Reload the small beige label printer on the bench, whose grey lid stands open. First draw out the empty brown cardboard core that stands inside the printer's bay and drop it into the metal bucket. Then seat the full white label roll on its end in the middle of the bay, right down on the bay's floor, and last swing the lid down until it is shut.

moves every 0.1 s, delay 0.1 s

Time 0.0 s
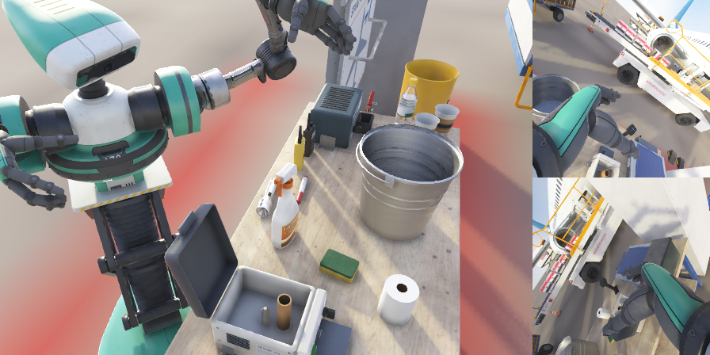C540 R410607386597521511506524403096t515488623i521606624m504606625r487607622l472604602e309657391 L523574441512534407402489483096t515512623i521394624m504394625r487393622l472396602e505623531

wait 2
Li501500500r500511501l500502501
R500500500 Li502500500m501500500r500542494l502524507
Li502500500m502500500r502563467l506554496
Lr503551448l507561468
Ll505539455
Ll501511465
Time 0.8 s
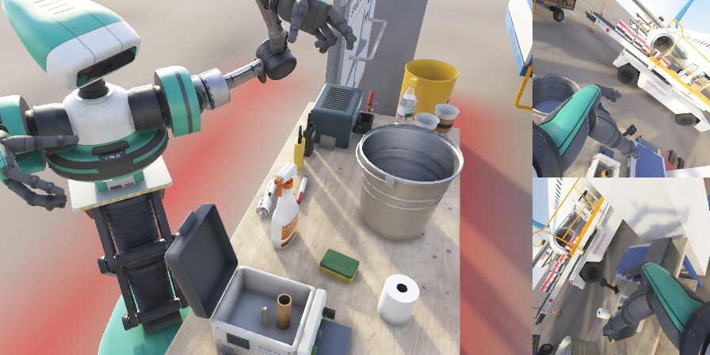C540 R410607386597521511506524403096t515488623i521606624m504606625r487607622l472604602e309657391 L523574441512534407402489483096t515512623i523395624m506394625r489457591l477450598e505623531

Ll500499484
Li501502501r500499495l500499494
L499502499501501500500t500494501i500509501m500506500
L499506496503501500500t500489501i500514501m500512500
L498517491506502500500t500489501i500512500m500512500
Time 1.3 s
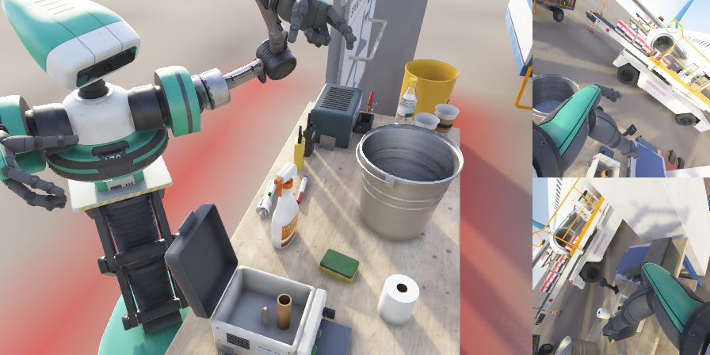C540 R410607386597521511506524403096t515488623i521606624m504606625r487607622l472604602e309657391 L523574441512534407402489483096t515511623i524398625m506395625r490460567l478461561e505623531

L496528485508503500500t500488500i500510500m500512500
L494539481509504500500t500488500i500504500m500512500
L494546478509505500500t500495500i500504500m500505500
L494549476509505500500t500494500i500504500m500505500
L493550476509504500500t500499500i500499500m500501500
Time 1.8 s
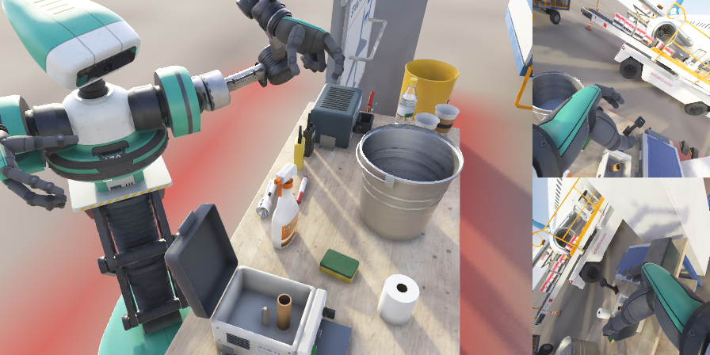C540 R410607385597521511506524403096t515488623i521606624m504606625r487607622l472604602e309657391 L521589434507546411401491487065t515493624i523413626m506414625r490460566l478461560e506628529

L493549476508504500500t500489500i500503500m500506499r500500498l501500498
L493550476507504500500t500499500i500502500m501501500r500500499l500500499
L493550476507504500500t500490499i500506499m500505499r500500499l500500499
L493550477507504499500t500503500i500501500m500499501r500500501l500500501
L493550477507504499500m500499500
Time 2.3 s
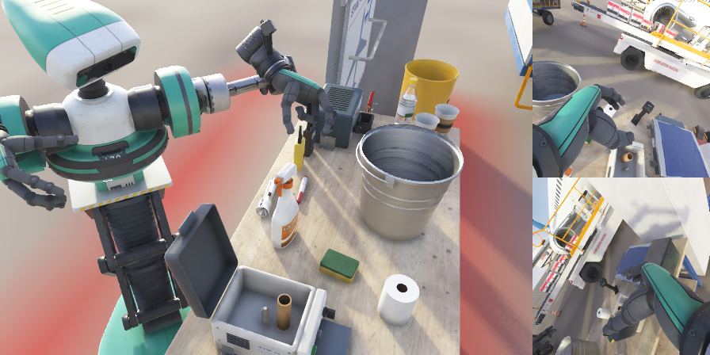C540 R410607386597521511506524403096t515488623i521606624m504606625r487607622l472604602e309657391 L517615421501557418400493493054t515487624i523417625m506418625r490460565l479461559e509635527

L493550476507504499500
L493549476507504499500
L493549477506503500500
L493550477506503500500e499474489
L493550477507504499500e499470483
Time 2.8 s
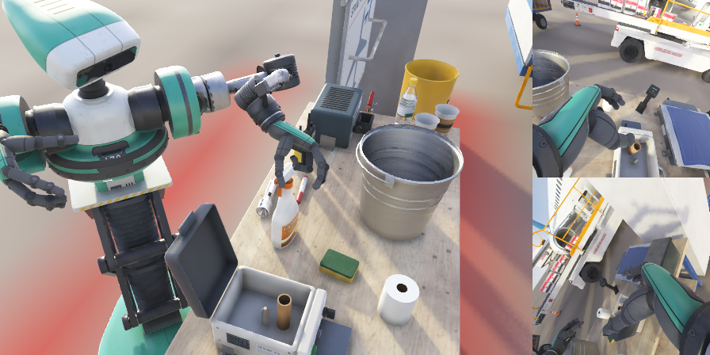C540 R410607386597521511506524403096t515488623i521606624m504606625r487607622l472604602e309657391 L514640410498567426400495499057t515489624i523417626m506417625r490460566l479461560e509630525

L493550476507505499500
L493549476507504499500
L493549476508504498500
L493549476508505498500
L494546476508506498500
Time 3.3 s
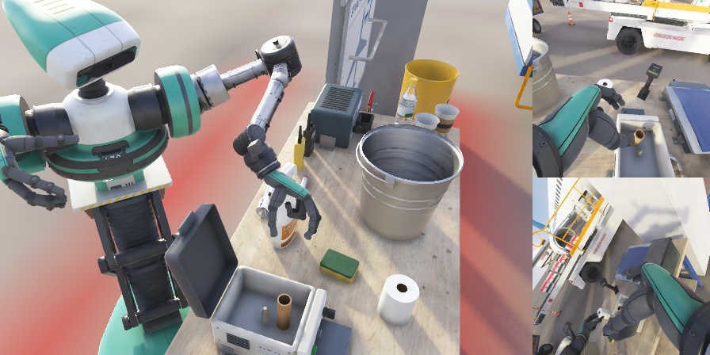C540 R410607386597521511506524403096t515488623i521606624m504606625r487607622l472604602e309657392 L510666398494576435400497506057t515489624i523417626m506417625r490460566l479461560e507614512

L494541478509506498500
L495531482508505498500
L496521488506504498500
L497510494
L499503498501501499500
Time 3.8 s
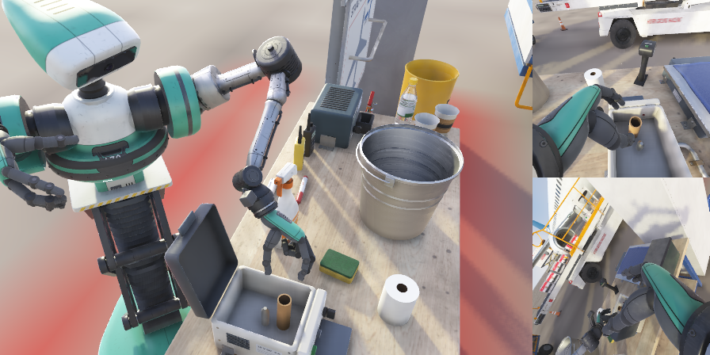C540 R410607385597521511506524403096t515488623i521606624m504606625r487607622l472604602e309657392 L507685388492584447401499515057t515489624i523417626m506417625r490460566l479461560e505609492

hold
hold
hold
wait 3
L500499501
hold
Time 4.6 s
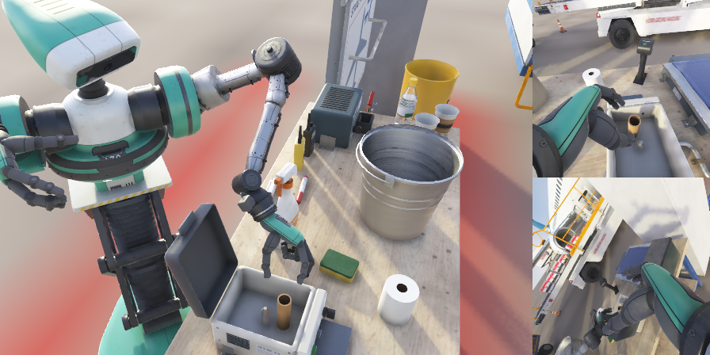C540 R410607385597521511506524403096t515488623i521606624m504606625r487607622l472604602e309657392 L507686388492585447401500516057t515489624i523417626m506417625r490460566l479461560e505609491

hold
L501500499t500499500
L502503496500502500500t500495500i500505500m500505500
L503508492500503500500
L502517489500504500500t500496500i500505500m500505500
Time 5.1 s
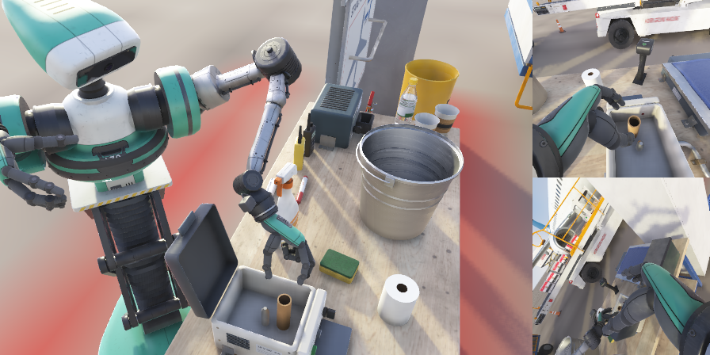C540 R410607386597521511506524403096t515488623i521606624m504606625r487607622l472604602e309657392 L507686387491585448401500517053t515487624i523419626m506419625r490460566l479461560e505609491

L501524487500504500500t500497500i500501500m500501500l500500499
L500526490500503500500t500492499i500504499m500503499r500500498l500499498
L499522493500502500500t500497500i500504500m500503500r499500500l501500500
L499517496t500493500i500509500m500509500r500500501l500500501
L499513497t500490500i500511500m500511500r500500501l500500501
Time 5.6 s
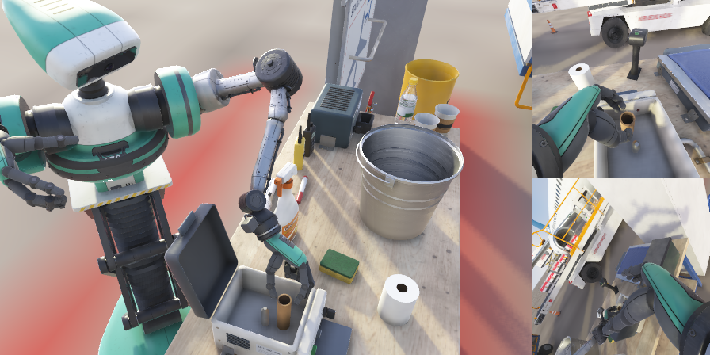C540 R410607385597521511506524403096t515488623i521606624m504606625r487607622l472604602e309657392 L508698382488585448402500522040t515480624i523425625m506425625r490460565l479461559e505613483

L500508499t500489500i500511500m500511500
Lt500498500i500502500m500501500
Lt500495498i499503498m500499499r500500498l501500498
Lt501489496i499505497m500501498r500500497l501500497
Lt501488496i499506498m500503498r500500497
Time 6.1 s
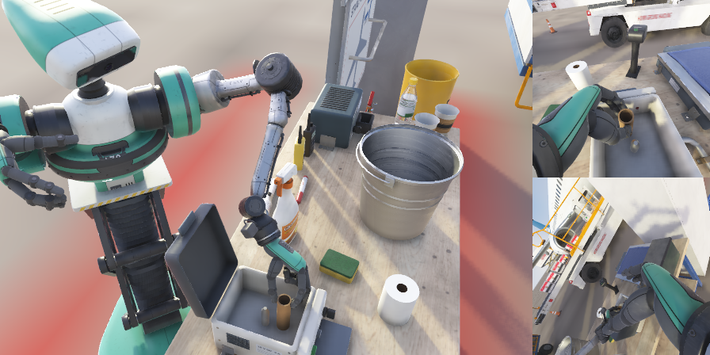C540 R410607386597521511506524403096t515488623i521606624m504606625r487607622l472604602e309657392 L507700381488585448402500522026t515474624i524432625m506433624r490460565l479461559e505614481

L500497500t501489497i499508498m500505499r500500497l501500497
L500490500i499509499r500500497
L500478500t501490498r500500497l500500498e500493510
L500464500r500500497l500500498
L500454500l500500498
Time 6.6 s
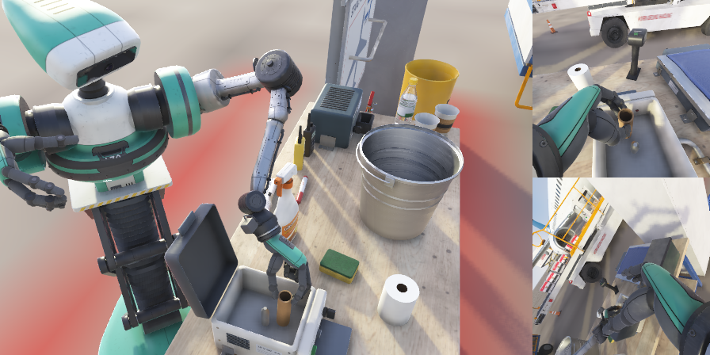C540 R410607385597521511506524403096t515488623i521606624m504606625r487607622l472604602e309657392 L507695381488585448402500522024t515473624i524433625m506434624r490460561l479461555e505613483

L500450500m500503499r500499497l500499498
L500458500
L500470499
L500484499r499499499l500499499
L500493499
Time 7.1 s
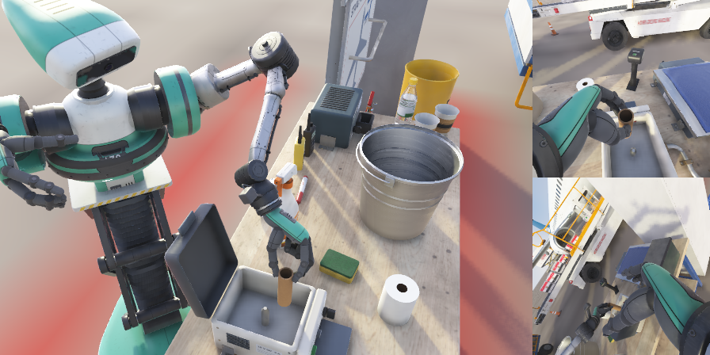C540 R410607386597521511506524403096t515488623i521606624m504606625r487607622l472604602e309657392 L507675382488585448402500522024t515473624i524433626m506435624r490459557l479460552e503605490

L500498500
Lt502488497r500499499l500499499
hold
L501499501
L504498504499498500500
L509495510499495499500
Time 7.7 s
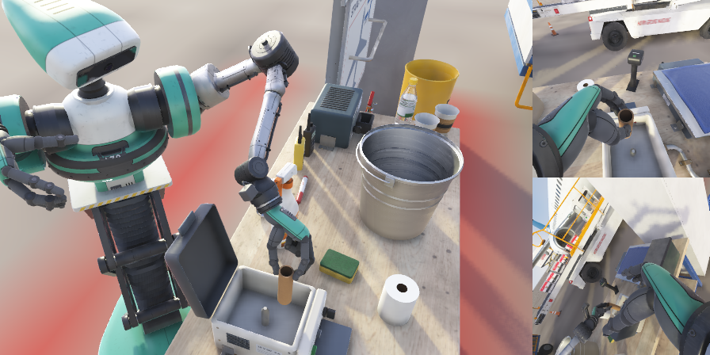C540 R410607385597521511506524403096t515488623i521606624m504606625r487607622l472604602e309657392 L508674382488585448402500522024t515473624i524433626m506435624r490458556l478458551e502604491

L518491520498491499500
L526486529497487498500
L532482536496483498500e507511535
L534479539495481498500
L536478540495480498500
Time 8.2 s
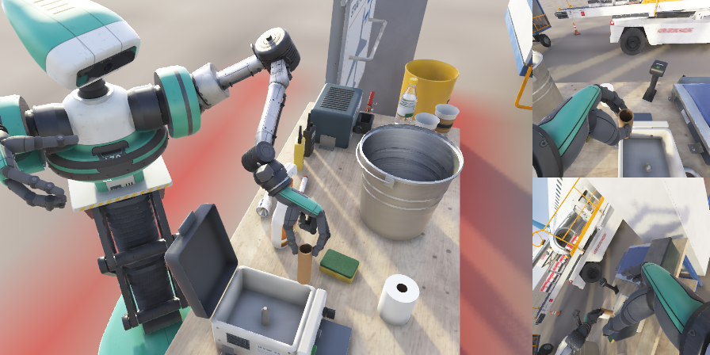C540 R410607385597521511506524403096t515488623i521606624m504606625r487607622l472604602e309657392 L520668394502582443400503501024t515473624i524433626m506435624r490458556l478458551e504606501

L536477540495480497500
L536476539496480497500
L536475539496479497500
L536474539496479498500
L536474539495479498500e501518520
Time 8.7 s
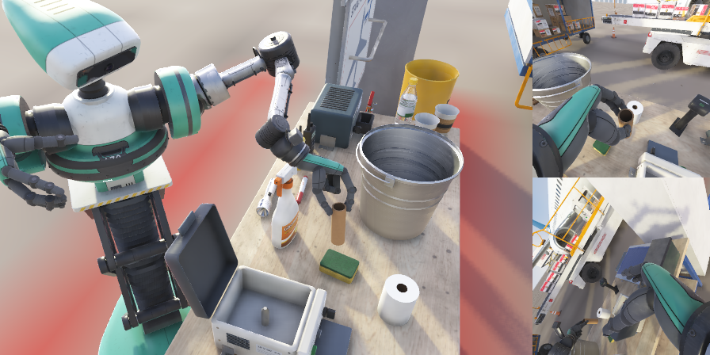C540 R410607385597521511506524403096t515488623i521606624m504606625r487607622l472604602e309657391 L538656414525576440406505467024t515473624i524433626m506435624r490458556l478458551e506614518

L536474538495480497500e502521516
L536475538496480497500
L537475539496480497500
L537475539496480497500
L538478540496481497500
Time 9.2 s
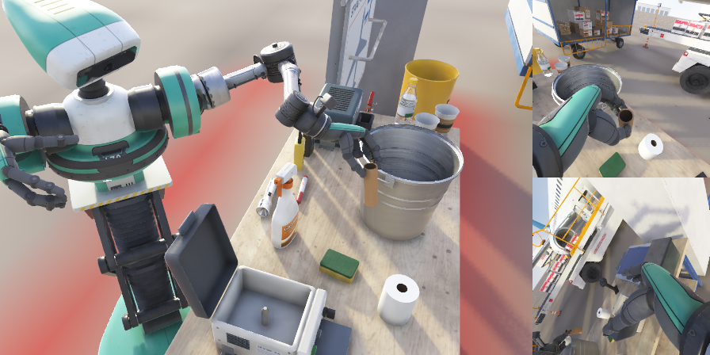C540 R410607386597521511506524403096t515488623i521606624m504606625r487607622l472604602e309657392 L557643433547570446422504438024t515473624i524433626m506435624r490458556l478458551e507624526

L539481542496482498500
L539487543496483498500
L540493543497485498500
L540503543498487498500
L538511543498490499500t502492498i499506498r500499500
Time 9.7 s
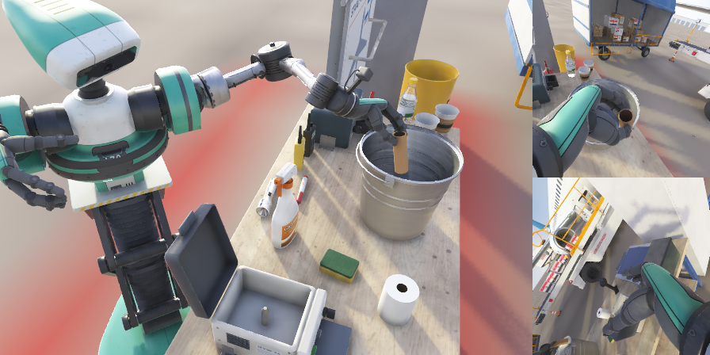C540 R410607386597521511506524403096t515488623i521606624m504606625r487607622l472604602e309657392 L577637454562565457442501418024t515473624i524433626m506435624r490458556l478458551e505625531

L534519539498493499500t501497500i500502500m500501500
L529522533t500501500i500499500m500499500r500501500
L521519523500498500500i500499500m500498500r500501500
L513512515t500502500i500498500m500498500
L506506506t500502500i500498500m500497500
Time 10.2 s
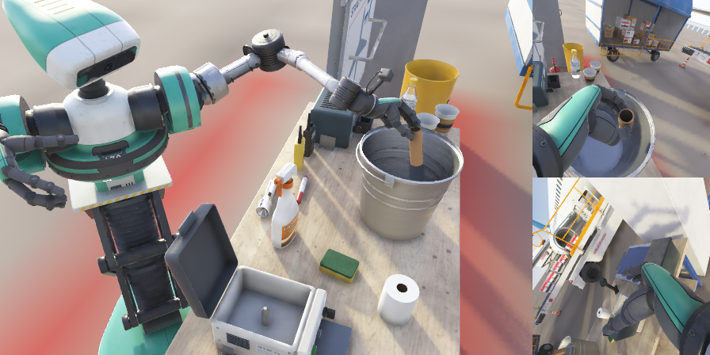C540 R410607386597521511506524403096t515488623i521606624m504606625r487607622l472604602e309657392 L592646470566564461449500414028t515475624i524431626m506433624r490458556l478458551e500620537

Lt500506500i500494500m500494500r500500501l500501501
Lt500511500i500489500m500488501r500502503
Lt500516501i500485500m500484501r500501506l501502505
Lt500518501i500483500m500482501l501501503
Lt500519500i500483500m500482500r500500503l501501506
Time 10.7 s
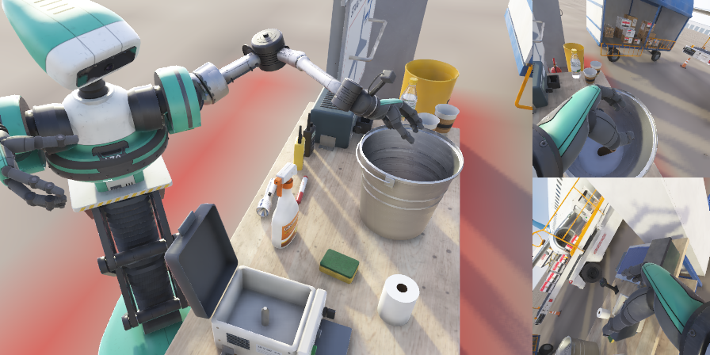C540 R410607386597521511506524403096t515488623i521606624m504606625r487607622l472604602e309657391 L593647471566564461450500414056t515489625i524417626m506418625r490460561l478460554e500619537

Lt500518499i500486500m500482500r500500502
Lt500515498i500488499m500485500r500500502l500501504
Li500492499r500500502
Li500495499r500500502
Lr500500502
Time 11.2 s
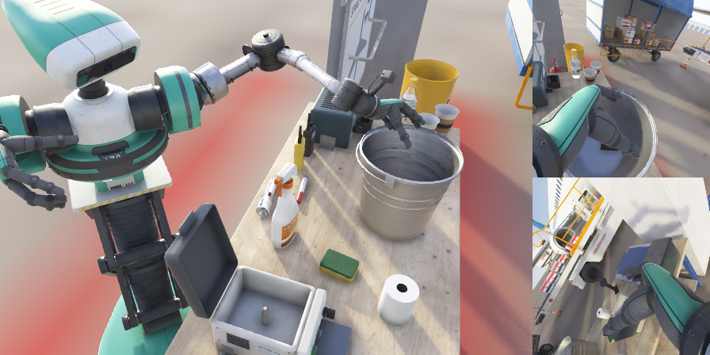C540 R410607386597521511506524403096t515488623i521606624m504606625r487607622l472604602e309657392 L593647471566564461450500414096t515512623i524396625m507395626r490460564l478461559e500620537

hold
hold
L498496496
L496491490500501499500
L493485479501503499500
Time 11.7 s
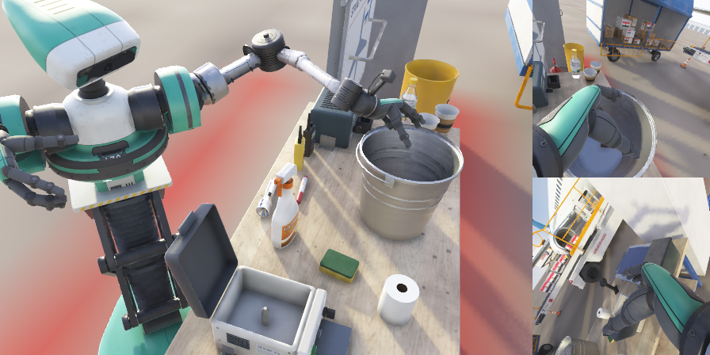C540 R410607386597521511506524403096t515488623i521606624m504606625r487607622l472604602e309657391 L592646470566564461450500414096t515512623i524394624m507394626r490460566l478461560e501620537

L489481468502506498500
L484484458502508498500e515523483
L480491452502511498500e518535478
L479504451503513499500e517547476
L480515453503514500500e515554476
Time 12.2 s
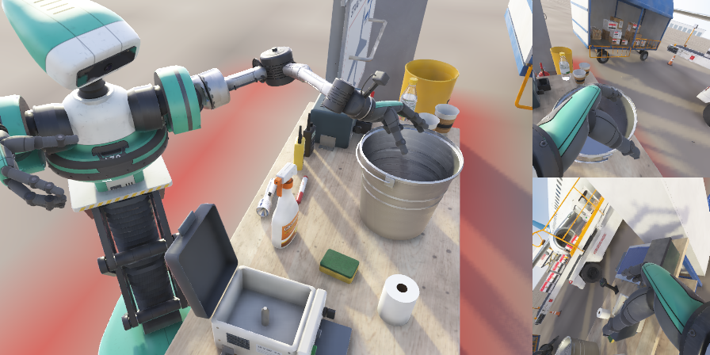C540 R410607385597521511506524403096t515488623i521606624m504606625r487607622l472604602e309657392 L585639451562564455439504421096t515512623i524394624m507394626r490460566l478461560e506629530

L481526456503515500500e508544480
L483530457502516500500e504528485
L485539462503517501500e501518492
L488540464502517501500e500516495
L491543465502517502500e500516493
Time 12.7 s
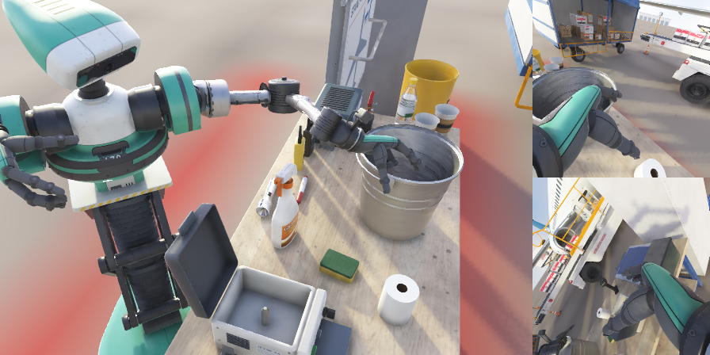C540 R410607385597521511506524403096t515488623i521606624m504606625r487607622l472604602e309657391 L576654430548568444420507440096t515512623i524394624m507394626r490460566l478461560e510648521

L494544466502517502500e499519492
L497544466502517502500e499520489
L499544467502517502500e498523487
L501544467502517502500
L503543467502517502500
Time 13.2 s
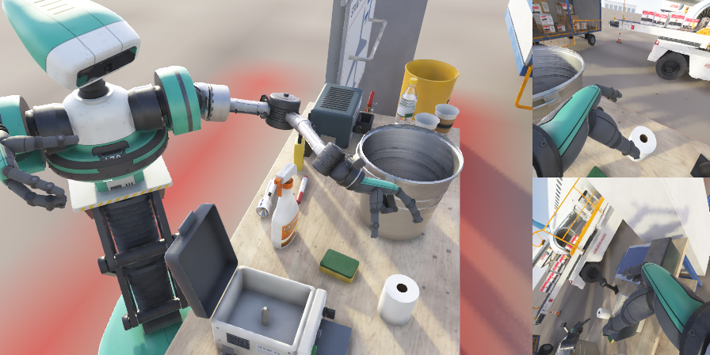C540 R410607386597521511506524403096t515488623i521606624m504606625r487607622l472604602e309657392 L573677413528571436406506466096t515512623i524394624m507394626r490460566l478461560e510658516

L506540468501516502500
L507534472501515502500
L506524479501511502500
L505515487500507501500
L503507494
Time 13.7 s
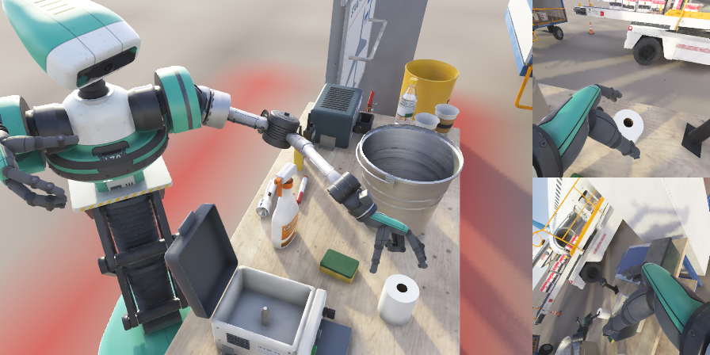C540 R410607385597521511506524403096t515488623i521606624m504606625r487607622l472604602e309657391 L575694399509574433401503490096t515512623i524394624m507394626r490460566l478461560e508668506

L501502499
hold
hold
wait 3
Le504490502
Le507481504
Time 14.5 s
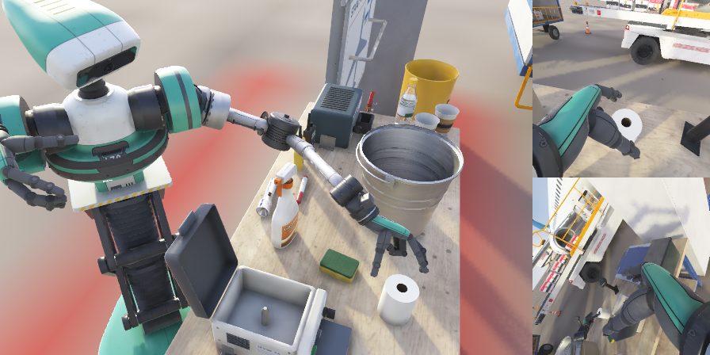C540 R410607385597521511506524403096t515488623i521606624m504606625r487607622l472604602e309657391 L575695398508574433400503491096t515512623i524394624m507394626r490460566l478461560e508669504

Le508477503
L500500501e506479503
L500500501e505480502
L500501501501501501500e505481500
Le504483500
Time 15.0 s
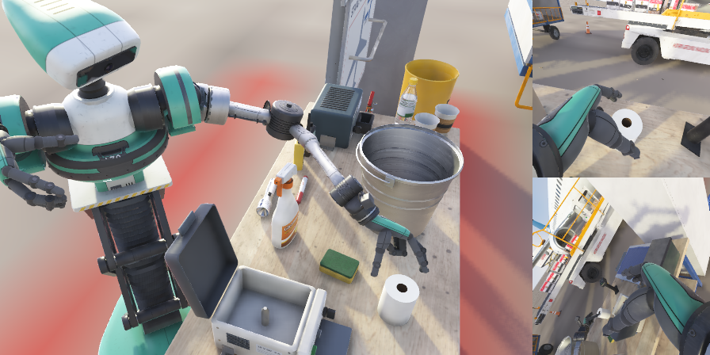C540 R410607385597521511506524403096t515488623i521606624m504606625r487607622l472604602e309657392 L575695398508574433400503491096t515512623i524394624m507394626r490460566l478461560e511659506

Le503485500
Le502485501
Le502486499
L499500501e502487499
Le502488498
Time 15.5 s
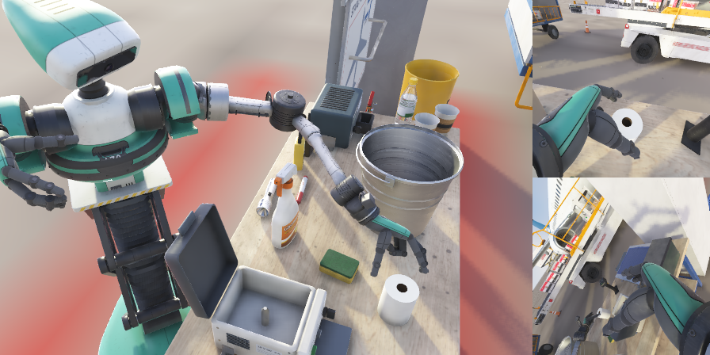C540 R410607385597521511506524403096t515488623i521606624m504606625r487607622l472604602e309657392 L575695398507574433400503492096t515512623i524394624m507394626r490460566l478461560e512651506

Le502487497
L500500500e502487496
Le501489498
Le501489497
Le501487496
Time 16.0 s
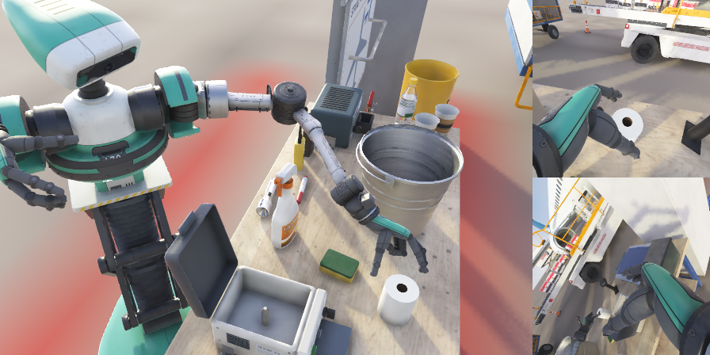C540 R410607385597521511506524403096t515488623i521606624m504606625r487607622l472604602e309657391 L575695398508574433400503492096t515512623i524394624m507394626r490460566l478461560e513645505

L500500500e501486495
Le500487497
Le500486496
Re499498501 Le499485495
Re499499500 Le499484493
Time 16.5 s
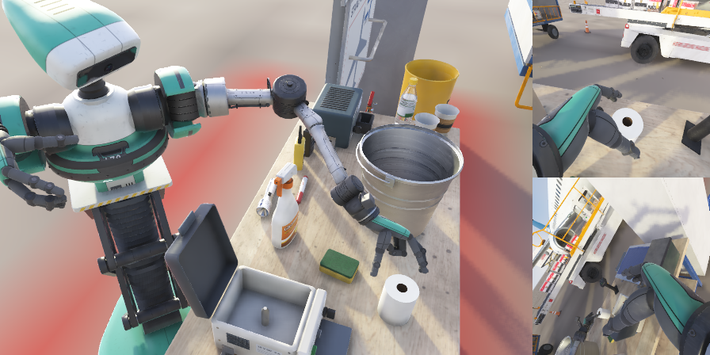C540 R410607385597521511506524403096t515488623i521606624m504606625r487607622l472604602e309657392 L575695398508574433400503492096t515512623i524394624m507394626r490460566l478461560e513639503

L499501501e498483493
L499500501500499500500e499487493
Le499491496
hold
hold
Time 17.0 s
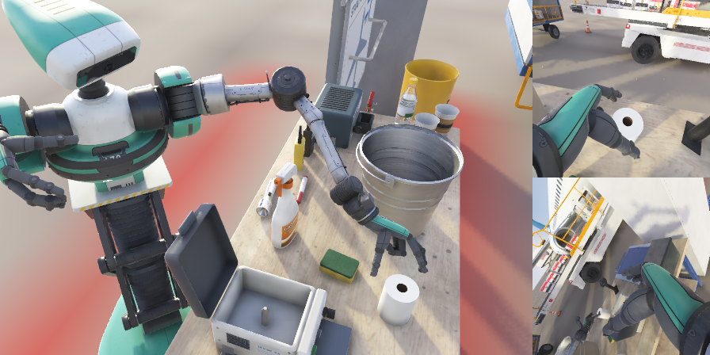C540 R410607385597521511506524403096t515488623i521606624m504606625r487607622l472604602e308657392 L575695398508574433400503491096t515512623i524394624m507394626r490460566l478461560e513632500

hold
hold
L502504500502500501500t500497501i500503501m500502500
L504509499503500501500t500493502i499506502m500503500e500502492
L505516497506499502500t500498501i500502501m500501500e500506487
L505521496507498503500t500494502i500503501m500504500e500508482
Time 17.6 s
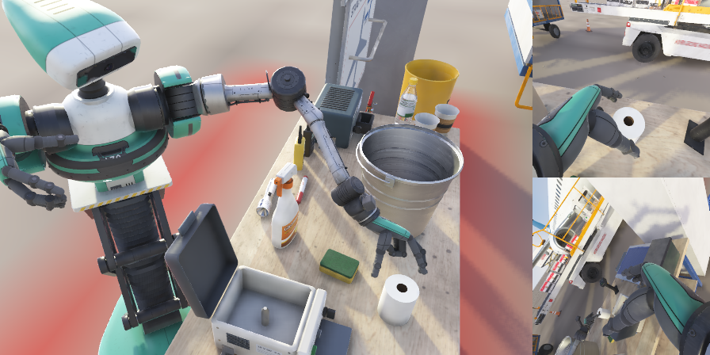C540 R410607386597521511506524403096t515488623i521606624m504606625r487607622l472604602e308657392 L576697398507575434400503492096t515510624i524397625m506396626r490460566l478461560e513631499

L504521494507498502500t500501500i500499500m500501500e500509480
Re501501500 L503518492505499501500t500498500i500501500m500501500e499511482
L501515492t500494500i500505500m500506500e499512487
L501510494t500489500i500508499m500511500e499508491
Li500503499m500511500
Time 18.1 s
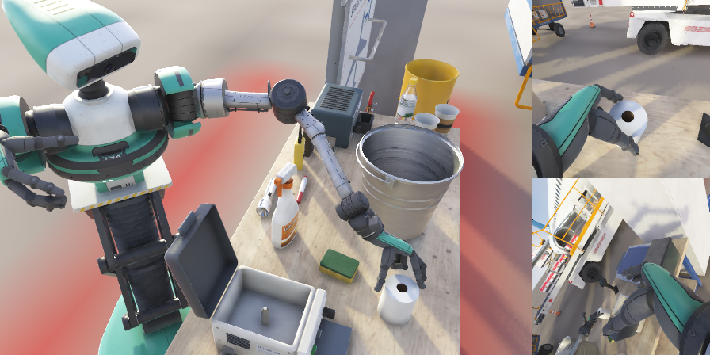C540 R410607385597521511506524403096t515488623i521606624m504606625r487607622l472604602e309657391 L577706395506581442401500490090t515506624i524403627m506399626r490460566l478461560e512637490

L500502499t500499499i500492498m500511500
L500500500t500503500i500497500m500502500
Lt500485502i499508501m500508499r500500498l501499498
Lt501468501i499520502m500514498r500500497
Lt501463498i499517500m500516497l501500497
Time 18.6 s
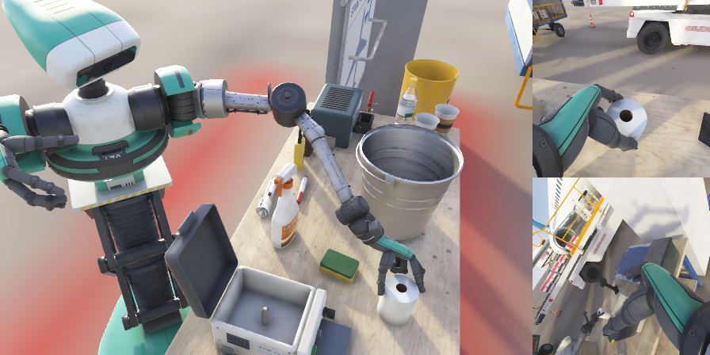C540 R410607385597521511506524403096t515488623i521606624m504606625r487607622l472604602e309657392 L577708394506581442401500489077t515499626i523404627m506411626r490460566l479461559e512638489

Lt502463497i499516499m500516497r500500497l501500497
Lm499519497r500500497
Lt501465496r500500497l500500498
L501496500r500500497l500500498
L502490498e500501503
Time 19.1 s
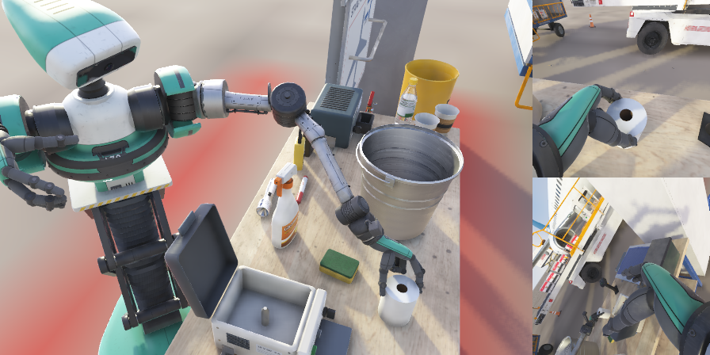C540 R410607385597521511506524403096t515488623i521606624m504606625r487607622l472604602e308657392 L577708394506581442401500490071t516496626i523409626m506411625r490460561l479460555e512638489

L503477494t500466497r500499497l500499498e501503503
L504462489e501501501
L501449484500501500500e499491498
L494444481m501519497r499499499l500499499e498485495
L483444479500502500500e498483495
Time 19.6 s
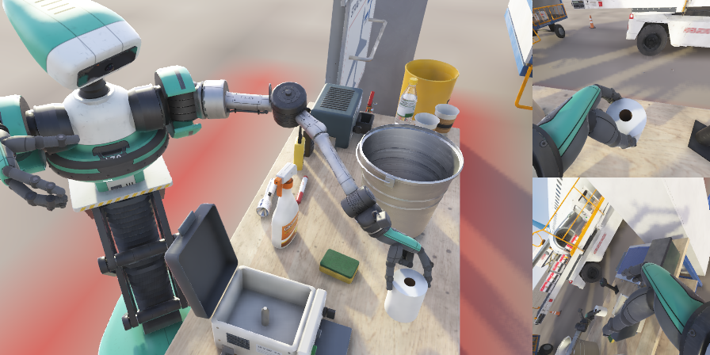C540 R410607385597521511506524403096t515488623i521606624m504606625r487607622l472604602e309657391 L579696390506582442401500490071t515496626i523409626m505411625r490459557l479460552e512637489

L471450478499503500500e498483498
L460461480500505500500t501466497r500499499l500499499e498484502
L451471482500506500500
L446481486500507500500
L442489488499507500500
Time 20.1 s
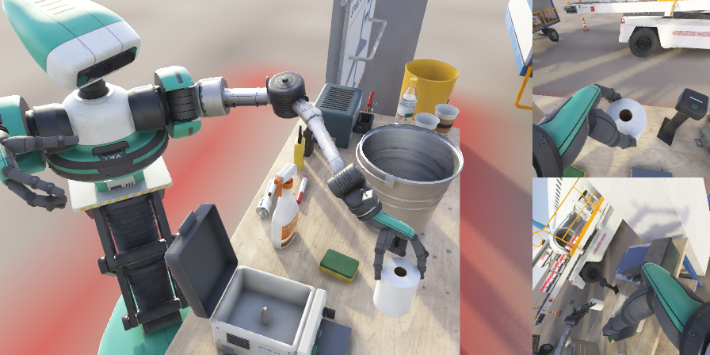C540 R410607385597521511506524403096t515488623i521606624m504606625r487607622l472604602e309657391 L563674380502582442400500496071t514496626i523409626m506410625r490458556l478458551e511629489

L440496492500508500500
L439499495500509500500
L440502498500510501500
L440504500500510501500e500497505
L440505503500511501500
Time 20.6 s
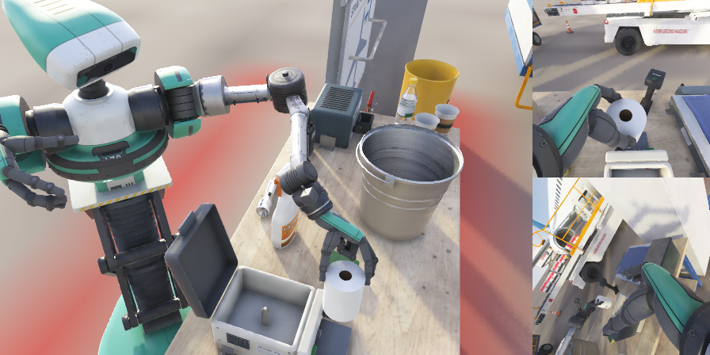C540 R410607385597521511506524403096t515488623i521606624m504606625r487607622l472604602e309657391 L534672376495581442400501510071t514496626i523409626m506410625r490458556l478458551e511628492

L440505505500512500500
L443504509500513500500
L447502512500515501500
L458499513500514501500
L473496511500510501500
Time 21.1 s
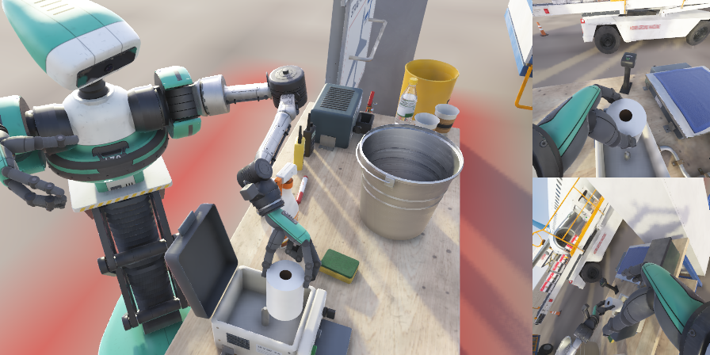C540 R410607385597521511506524403096t515488623i521606624m504606625r487607622l472604602e309657391 L504675380483581444405501530071t514496626i523409626m506410625r490458556l478458551e512629496

L487496508500506500500
hold
L499499501
hold
hold
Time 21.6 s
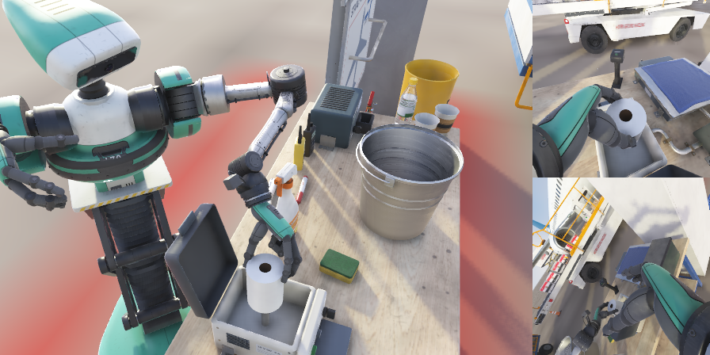C540 R410607385597521511506524403096t515488623i521606624m504606625r487607622l472604602e309657391 L497674383477581447408500540071t514496626i523409626m506410625r490458556l478458551e512630500

hold
hold
L499498501
hold
Lt503466497r500499500
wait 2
L500505501
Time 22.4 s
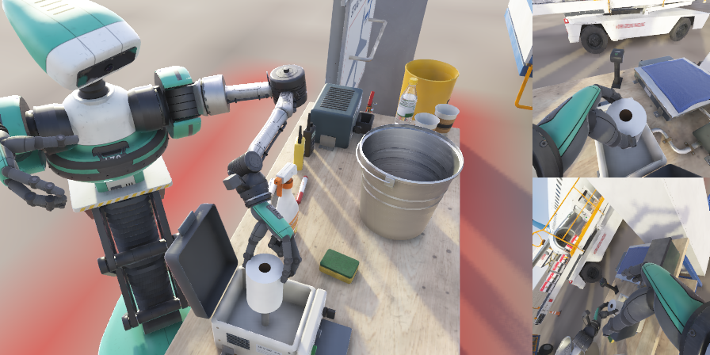C540 R410607385597521511506524403096t515488623i521606624m504606625r487607622l472604602e309657391 L497674383477581447408500540071t515496626i523409626m506411625r490457556l478458551e512630500

L500513501500499500500
L500524501500498500500e500502495
L499529500500498500500
L500528500
L500525501500499500500
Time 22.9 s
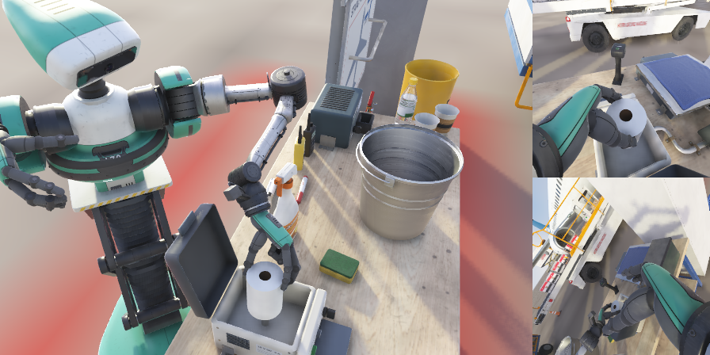C540 R410607385597521511506524403096t515488623i521606624m504606625r487607622l472604602e309657392 L497682383478581446407500538071t515496626i523409626m506411625r490457556l478458551e512631498

L500522501
L499522501
L499521501
L500521501
L500518501500499501500
